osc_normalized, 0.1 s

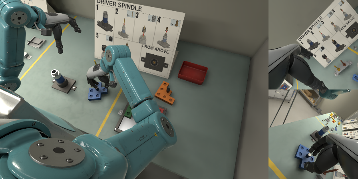R 360 0 944, -1 0 -100, -18 98 0, 32, tips 15 24 124, 24 70 125, 6 70 125. L 418 126 1114, 0 0 -100, -100 0 0, 96, tips 15 12 123, 21 -106 124, 4 -106 125. Base. Camera 83 -338 1565, 43 27 -86, 41 -91 -8

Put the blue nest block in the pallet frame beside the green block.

[0.003, 0.059, -0.015, 0.001, -0.004, -0.015, 0.34, 0.000, 0.000, 0.000, 0.000, 0.000, 0.000, 0.000, 0.000, 0.000, 0.000, 0.000, 0.000, 0.000, 0.000, 0.000, -1.00, 0.000, 0.000, 0.000, 0.000, 0.000, 0.000, 0.000, 0.000, 0.000, 0.000, 0.000, 0.000]
